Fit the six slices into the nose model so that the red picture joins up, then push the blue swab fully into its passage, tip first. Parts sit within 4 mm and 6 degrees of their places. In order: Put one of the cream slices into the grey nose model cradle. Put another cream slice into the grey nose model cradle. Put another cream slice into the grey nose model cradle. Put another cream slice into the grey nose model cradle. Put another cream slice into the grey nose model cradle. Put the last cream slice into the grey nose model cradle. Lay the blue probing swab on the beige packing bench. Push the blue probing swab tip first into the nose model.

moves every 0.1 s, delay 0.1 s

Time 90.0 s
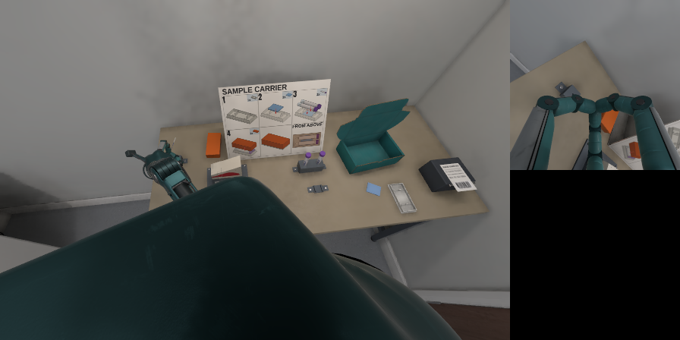C560 R423661354493559581589468531000t500493636i508504637m493504637e486636265 E564560

R506513490486512506500
R505512490486512506500
R506513490486512505500
R506513490486512505500
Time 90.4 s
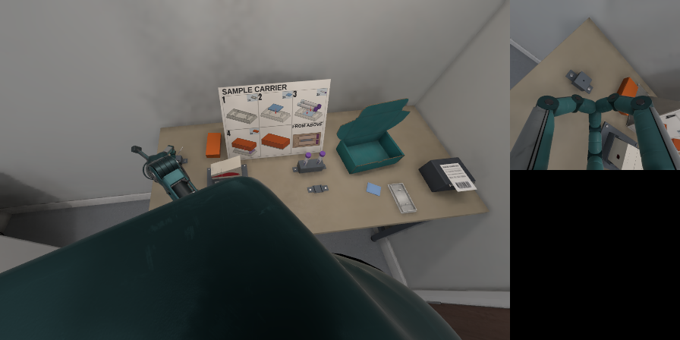C560 R425667349500574568596481520000t500493636i508504637m493504637e485635266 E564560

R506513489486512505500
R506513489486512505500
R506513489486513505500
R506512489486513506500
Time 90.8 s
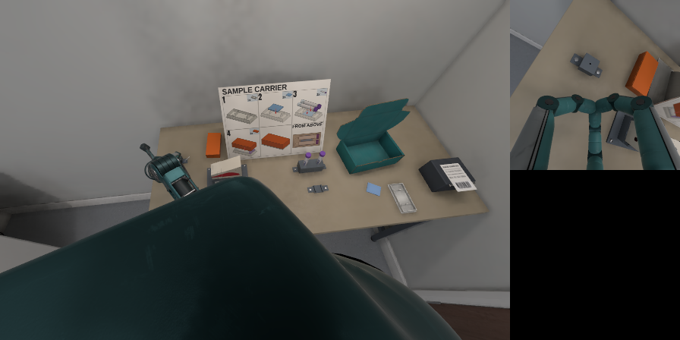C560 R428673344505586551599491505000t500493636i508504637m493504637e485635267 E564560

R506512489486513506500
R506512488486512505500
R506512488486512505500
R507512489486513505500
